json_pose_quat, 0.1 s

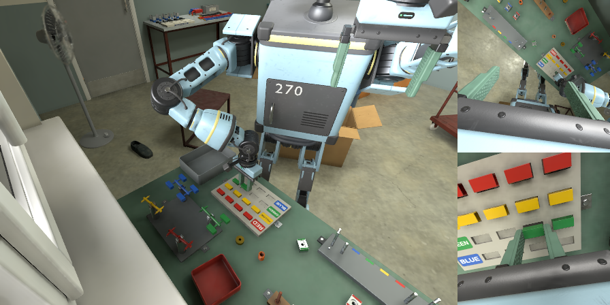R 272 -147 798, 0 -1 -100, -52 -85 1, 33. L 474 98 1338, -1 0 -100, 0 -100 0, 110. Base. Camera 921 -23 1509, -74 -22 -64, -29 96 1
{"right": {"position": [0.272, -0.147, 0.798], "rotation": [0.004, 0.962, -0.271, 0.000], "gripper": 0.033}, "left": {"position": [0.474, 0.098, 1.338], "rotation": [0.001, 1.000, 0.000, -0.003], "gripper": 0.110}, "base": [0.000, 0.000, 0.000]}

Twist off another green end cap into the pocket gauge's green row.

{"right": {"position": [0.272, -0.147, 0.797], "gripper": 0.000}}
